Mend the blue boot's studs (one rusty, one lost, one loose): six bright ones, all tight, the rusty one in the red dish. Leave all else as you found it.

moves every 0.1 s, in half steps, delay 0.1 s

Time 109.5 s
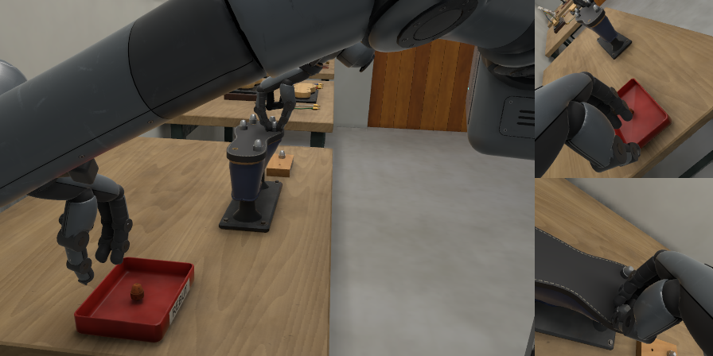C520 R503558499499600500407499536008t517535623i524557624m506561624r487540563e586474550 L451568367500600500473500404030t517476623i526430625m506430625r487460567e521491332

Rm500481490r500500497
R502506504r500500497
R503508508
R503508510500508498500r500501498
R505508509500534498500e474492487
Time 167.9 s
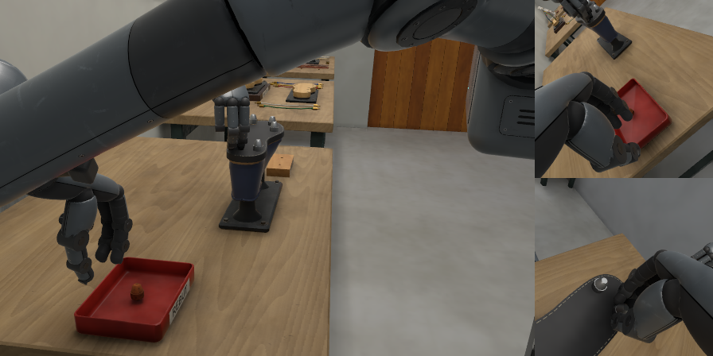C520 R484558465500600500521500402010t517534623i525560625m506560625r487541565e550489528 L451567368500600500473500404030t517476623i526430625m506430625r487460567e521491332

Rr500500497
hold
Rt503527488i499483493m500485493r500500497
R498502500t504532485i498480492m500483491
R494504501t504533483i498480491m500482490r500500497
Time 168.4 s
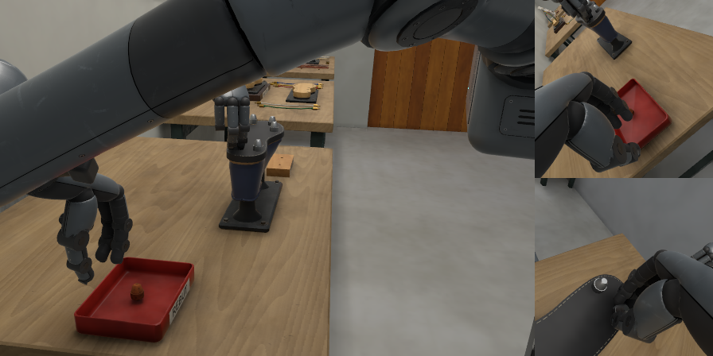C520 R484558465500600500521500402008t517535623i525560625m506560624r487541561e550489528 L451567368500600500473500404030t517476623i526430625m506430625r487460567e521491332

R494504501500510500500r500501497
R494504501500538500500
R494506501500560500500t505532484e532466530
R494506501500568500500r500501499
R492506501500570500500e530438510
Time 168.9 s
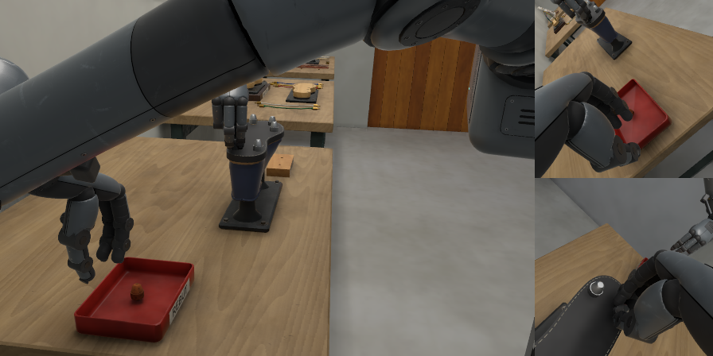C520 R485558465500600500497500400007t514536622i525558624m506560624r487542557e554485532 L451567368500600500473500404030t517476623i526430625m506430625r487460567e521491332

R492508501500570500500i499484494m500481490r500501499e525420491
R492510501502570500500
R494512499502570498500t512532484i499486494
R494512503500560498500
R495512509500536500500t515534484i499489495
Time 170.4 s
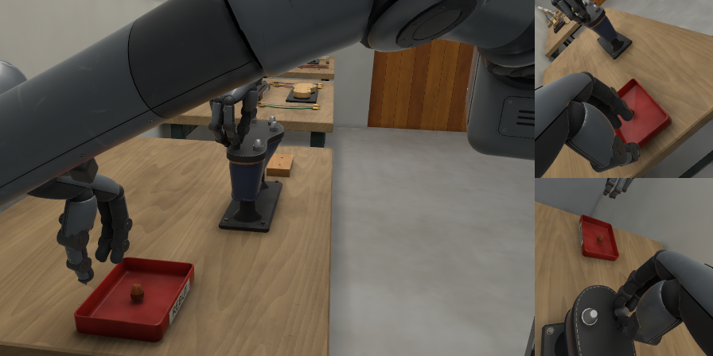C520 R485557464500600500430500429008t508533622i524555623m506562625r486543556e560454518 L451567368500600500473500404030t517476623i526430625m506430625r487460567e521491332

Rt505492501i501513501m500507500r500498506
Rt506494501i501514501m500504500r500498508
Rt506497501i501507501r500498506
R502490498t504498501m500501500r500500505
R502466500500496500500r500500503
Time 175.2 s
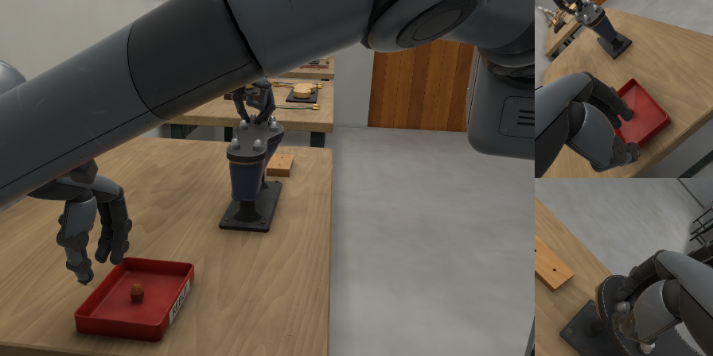C520 R490558515500600500600500501011t516535622i525563623m506562622r487540560e549488525 L451568367500600500473500404030t517476623i526430625m506430625r487460567e521491332

R506504501500602498500t503513496
R506504501500606498500m500496499r500501498e538498546
R506502501498608498500e547484552
R506502499498608498500
R508502499498608498500r500501499e579488569
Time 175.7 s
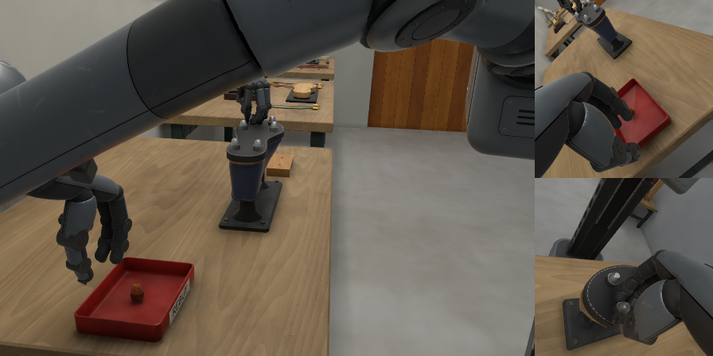C520 R491558516500600501558501419011t516535622i525563623m506561623r487541557e556488534 L451568368500600500473500404030t517476623i526430625m506430625r487460567e521491332

R508500497498608498500
R505500495498606498500
R505500495500606500500e585460538
R503500494500604500500
R503502492498598500500e557442505
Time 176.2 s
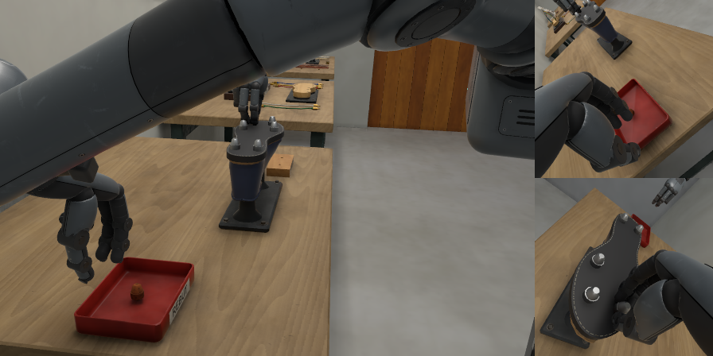C520 R492558516500600502463501407010t516535622i525563624m506561623r486542557e577481549 L451567368500600500473500404030t517476623i526430625m506430625r487460567e521491332

R501502492498580500500 L500500498
R501502492498560500500
R499502490498550500500
R498504488498548500500e477418444
R499504492500542500500t505513496m500496499e467416434
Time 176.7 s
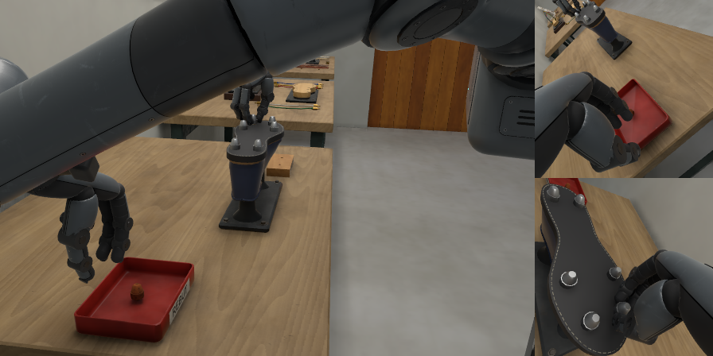C520 R492558515500600500415500448011t515534622i525562623m506561623r486542557e586466546 L451567368500600500473500404030t517476623i526430625m506430625r487460567e521491332

R498504496500530498500e486458466 L498504496
R499504492498522498500e504500503
R501504492498518500500
R499504492498516502500
R499504492498516500500
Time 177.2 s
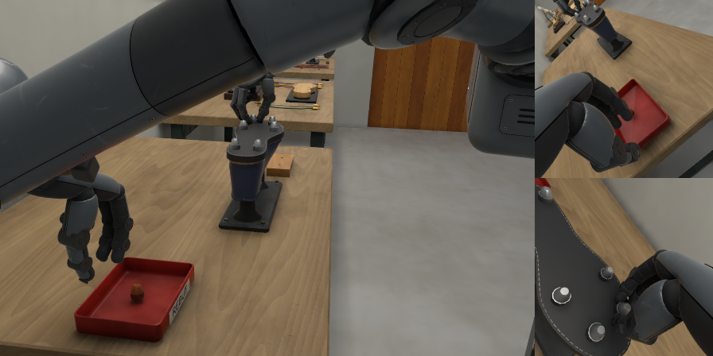C520 R492558515500600500404500471011t516534622i525562623m506561623r486542557e584457541 L451567368500600500473500404030t517476623i526430625m506430625r487460567e521491332

R499502494500518500500
R499502492500518500500e515536524
R499502494498518500500t505515495e513534521
R499502496498518500500t505514496 L498500502
R499502494500516500500
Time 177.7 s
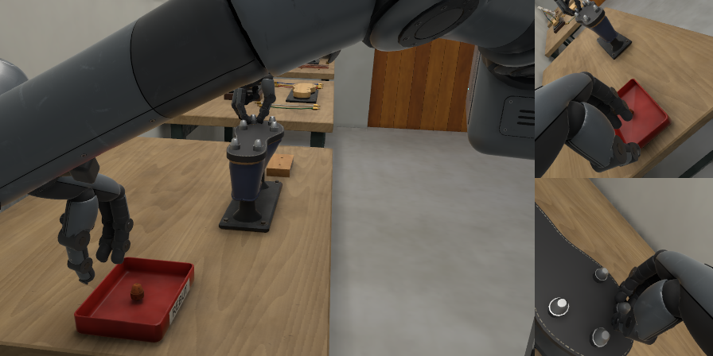C520 R492558515500600500401500487010t516535622i525563623m506561623r486542557e588466547 L451567368500600500473500404030t517476623i526430625m506430625r487460567e521491332

R497502494500516500500e504522512
R497502494500524500500
R497502494500554500500
R495502493498588500500
R495502493500604500500e437502478
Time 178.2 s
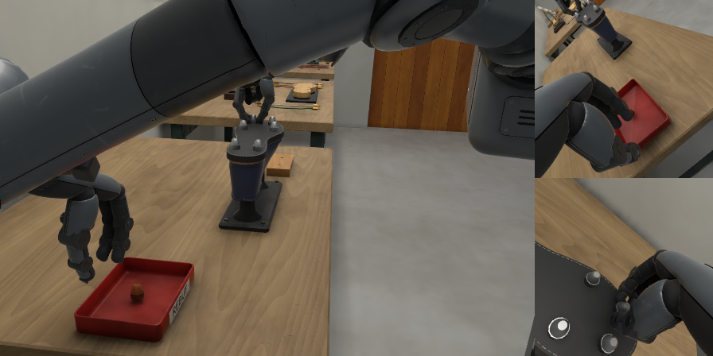C520 R492558515501600500402501522010t518535622i525563624m506561623r486542557e588470549 L451567368500600500473500404030t517476623i526430625m506430625r487460567e521491332

R493504495500606500500e421492462
R494504497500606500500
R494504497502608498500e412500445
R494504499502608498500
R494504501502600498500t503510497i500497500e431510446
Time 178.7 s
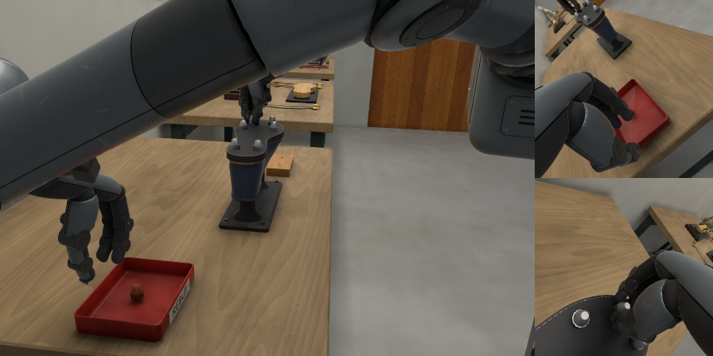C520 R491558514500600499466500594010t518535622i525563623m506561623r486542557e569470540 L451567368500600500473500404030t517476623i526430625m506430625r487460567e521491332

R496500501502562498500t501503499i500499500m500499499
R496498501t500499500i500501500m500501500
R498498500500504500500t500498500i500501500
R498498500t500498500i500502500m500501500
Rt500498500i500503500m500502500
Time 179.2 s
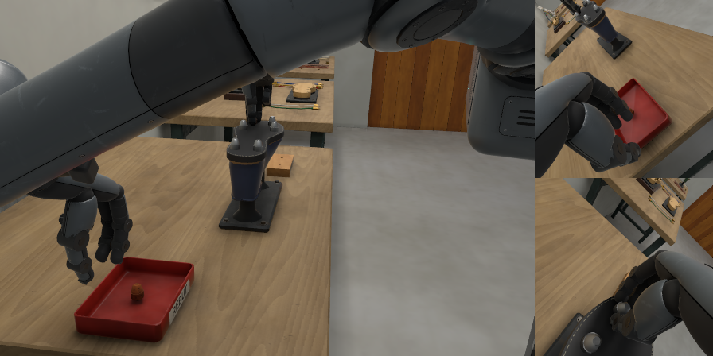C520 R491558514500600500503500600014t517533623i525564624m506563623r486542557e560471532 L451567368500600500473500404030t517476623i526430625m506430625r487460567e521491332

Rt500498500i500502500m500502500
R500500500500492500500i500499500m500502500
R500498500500456500500
R502498500500416502500i500498500
R504498501500398502500m500500499e573490553
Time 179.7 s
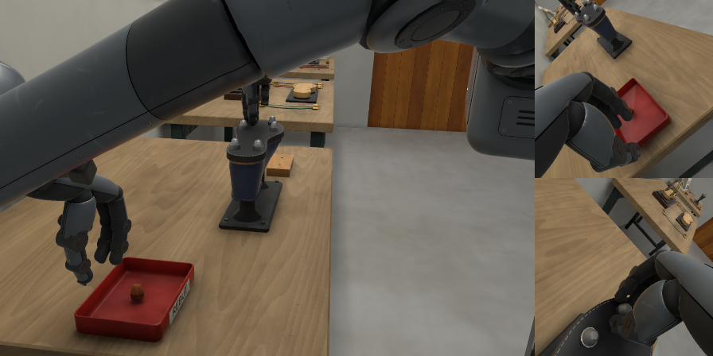C520 R490557514500600500480500598018t517531623i525565624m506566624r486542557e562471534 L451568367500600500473500404030t517476623i526430625m506430625r487460567e521491332

R504498501498394502500t500498500r500499502
R504498499498394502500t500497500i500502500m500501500r500499505e585502550
R504500499500394500500t500496501m500502502r500499505
R502500500500394500500i500503501r500499506
R504502501498398502500t500498501m500501501r500499505e555498517
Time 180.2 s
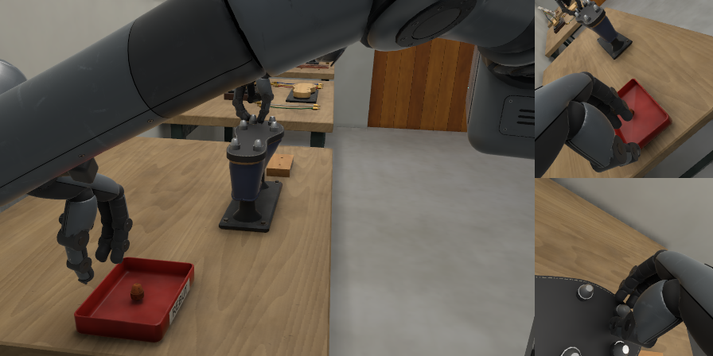C520 R491557514501600501407501536022t517528623i525566624m506567624r487541561e583470548 L451568368500600500473500404030t517476623i526430625m506430625r487460567e521491332

R502500504498420502500t500499500r500499504
R500498502498444502500r500500503e505474489
R500500502498454500500
R500500502500456500500r500500501e490474483
R498498502500458500500e491496495
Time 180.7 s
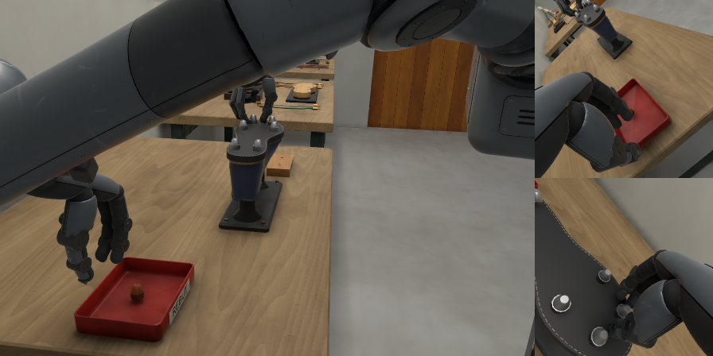C520 R492558514500600500404500473025t517526623i525568625m506567625r487540566e589466548 L451568368500600500473500404030t517476623i526430625m506430625r487460567e521491332

R500498502500456500500e498526512
R502500502500454500500e505550526
R502500502500454500500
R502500502500454500500e497556521
R500500502500440500500e486562516
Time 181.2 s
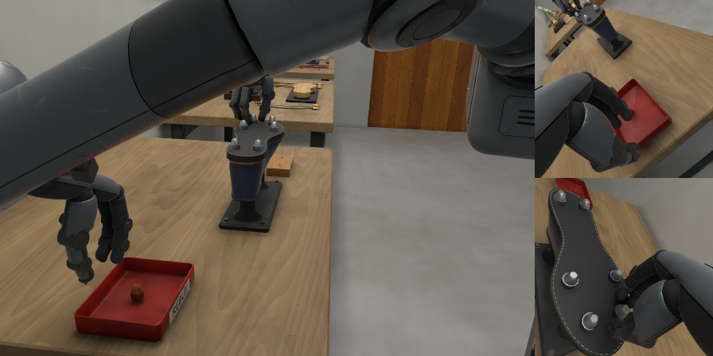C520 R492557515500600500423500436025t517526623i525568625m506567625r487540567e588473551 L451567368500600500473500404030t517476623i526430625m506430625r487460567e521491332

R501500504500420500500
R498498502500404502500
R498500500498396502500
R498502500500394500500e415538462
R498500500502394500500
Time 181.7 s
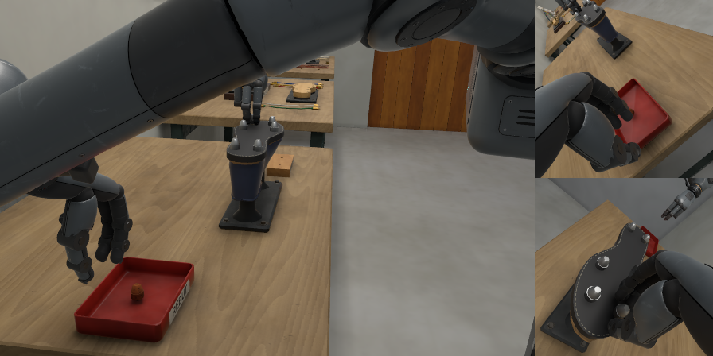C520 R492558515500600499495499400025t517526623i525568625m506567625r487540567e577488550 L451568368500600500473500404030t517476623i526430625m506430625r487460567e521491332

R498500498502394502500e414518442
R498502500502394502500
R496500501502394502500e429504434
R496500501504394499500
R496498501504392501500e455498449
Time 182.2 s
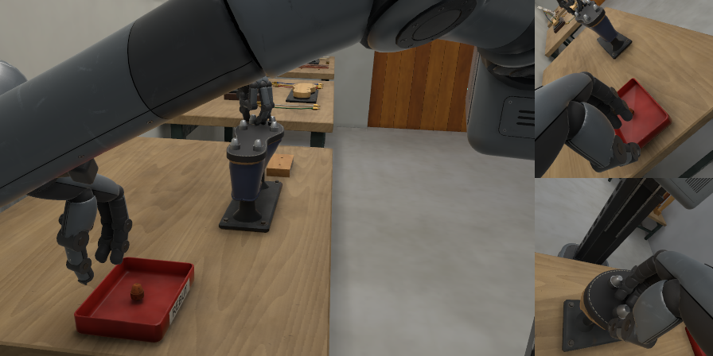C520 R491558515499600498581499442025t517526623i525568625m506567625r487540567e556494536 L451568368500600500473500404030t517476623i526430625m506430625r487460567e521491332

R496498499504392503500e469488464
R496500499504414501500e484474472
R498504500504456501500
R501506506t500504501i499494500m500497501
R501506508t500504500m500497501
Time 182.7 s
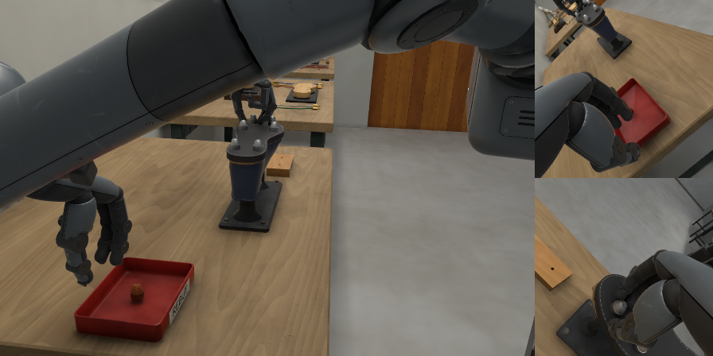C520 R490557514500600499600500507023t517526623i525567625m506565624r487540567e549491527 L451568367500600501473501404030t517476623i526430625m506430625r487460567e521491332

R499506508502498502500t500505500m500496501
Rt501507500i500498500m500495500
Rm500495500
Rt500506500m500494500
Rt500504499i500497499m500498499
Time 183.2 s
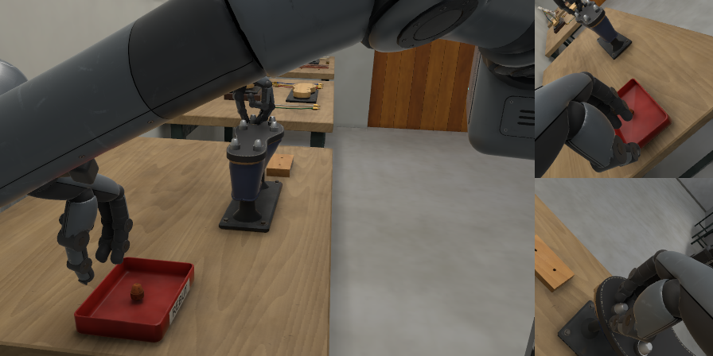C520 R491557515500600499600500508013t517531624i525563625m506559625r487540567e549491527 L451568368500600500473500404030t517476623i526430625m506430625r487460567e521491332

Rt501510497i499493498m500496497r500500498 L500498500
Rt502516495i499490497m500493496r500500497
Rt502518494i499490497m500492496
R498506502502522500500r500500497
R501506504502562498500t502518494i499490497m500492497r500500497
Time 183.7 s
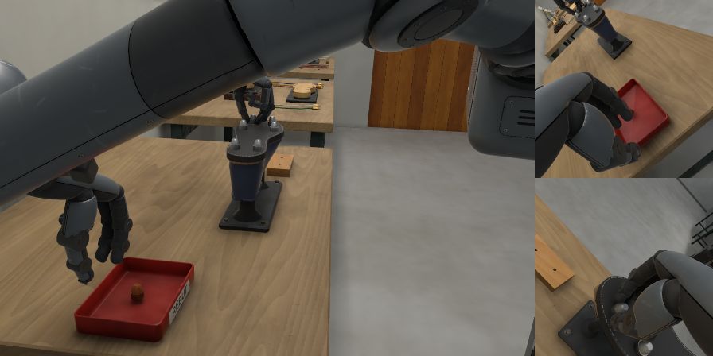C520 R491558515500600499600500506010t516533624i525561625m506558624r487540564e549491527 L451567367500600500473500404030t517476623i526430625m506430625r487460567e521491332

R501506504502594498500t503517494e512506517
R502506504502606498500r500500497
R504504503502608498500e545492549 L500500502
R504504503502610498500t505518494r500500497
R504504501502610498500e566478560 L500500502
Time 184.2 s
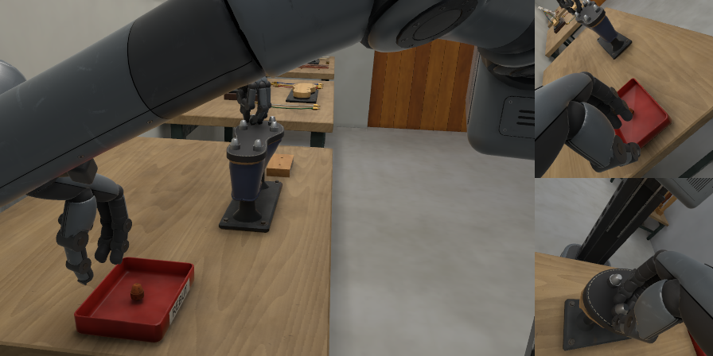C520 R491558515500600500568500427009t514533623i525560625m506557624r487540560e555492534 L451567367500600500473500404030t517476623i526430625m506430625r487460567e521491332

R504504501500608498500
R504502499500608498500t506518494r500501498e583466552
R506502499500608498500
R506502497500606498500e583456532
R506504497500604498500t506518494r500502499
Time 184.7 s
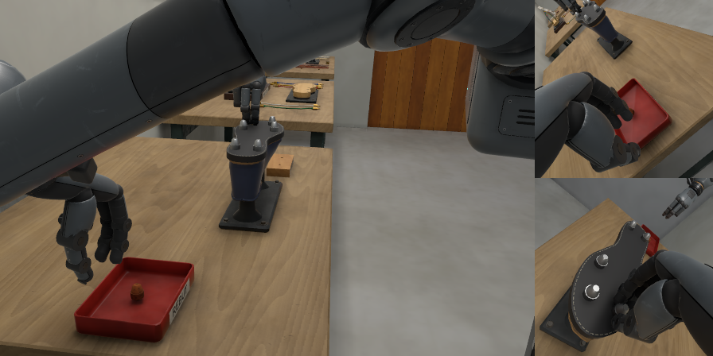C520 R491558515500600501475501403009t515533623i525561625m506557625r487541557e575484548 L451568368500600500473500404030t517476623i526430625m506430625r487460567e521491332

R506504497500594500500e555442503
R505504495498572500500
R503504496498552500500
R503504494500546500500
R503506492500544500500e485428458
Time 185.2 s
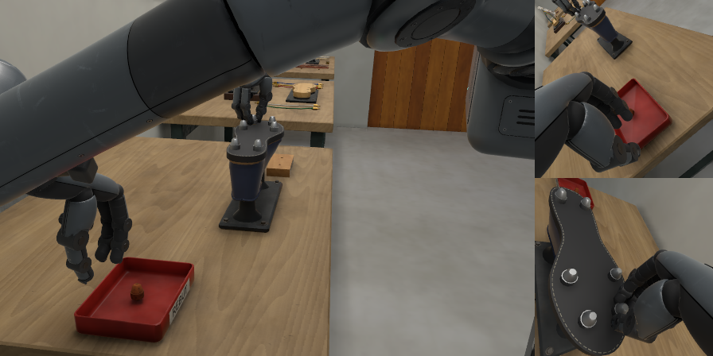C520 R491558515500600500419500442009t516533623i525561625m506557624r486543556e587471549 L451567368500600500473500404030t517476623i526430625m506430625r487460567e521491332

R501506494500542500500e475424447
R501504494498534500500 L499502496
R503506492498526498500
R503506492498524498500
R503504494498524500500t507519494
